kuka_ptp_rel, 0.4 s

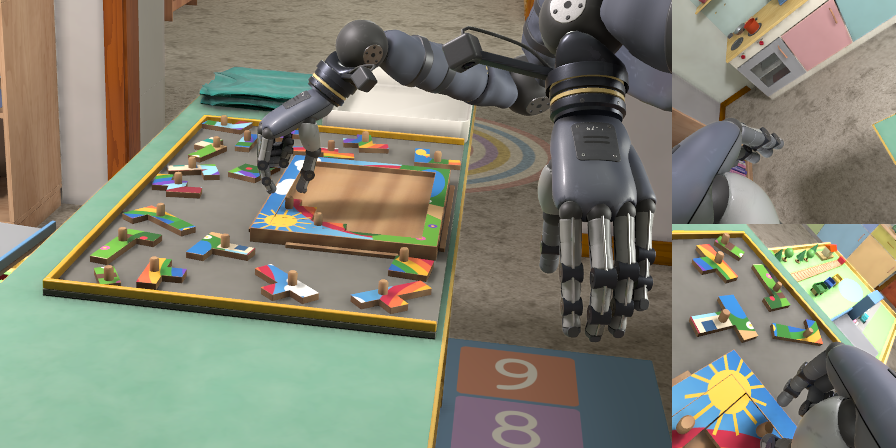R joints -2 33 -5 117 25 -71 19, 472 -289 67, 0 5 -100, 100 2 1, 16, tips 15 24 125, 15 67 125, 6 44 72, -10 40 64, -22 39 58. L joints 82 86 -90 135 55 -108 127, 359 430 231, 0 0 -100, -17 -99 0, 96, tips 15 12 123, 21 -106 124, 4 -106 125, -13 -107 122, -28 -104 102. Torso joints 721. Base. Camera 707 1186 595, -19 -91 -37, -98 19 5

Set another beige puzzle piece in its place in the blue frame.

R: PTP_REL {A1 11.47, A2 -7.04, A3 -7.69, A4 -5.51, A5 -8.17, A6 -5.95, A7 4.27}
R: GRIP(16.7)
R: SET_thumb({thumb_x -0.1, thumb_y 1.3, thumb_z 0.0})
R: SET_middle({middle_x 0.0, middle_y 0.0, middle_z 1.0})
R: SET_ring({ring_x 0.0, ring_y 0.0, ring_z 1.0})
R: SET_little({little_x 0.4, little_y 0.0, little_z 0.9})
L: PTP_REL {A1 0.01, A2 0.05, A3 0.01, A4 0.05, A5 0.00, A6 0.00, A7 0.00}
